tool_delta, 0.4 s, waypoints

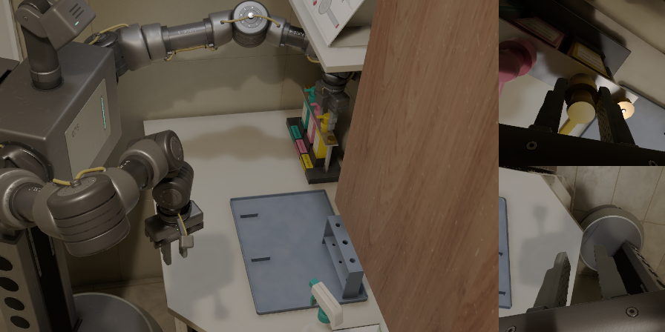R -93 1052 875, 0 100 0, -83 0 -56, 28. L 299 1150 1481, 0 100 0, 48 0 -88, 32. Base. Camera 1327, 4 67 74, 100 -6 0

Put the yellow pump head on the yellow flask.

R500500500500500500500 L500500501500500598468 B500500500
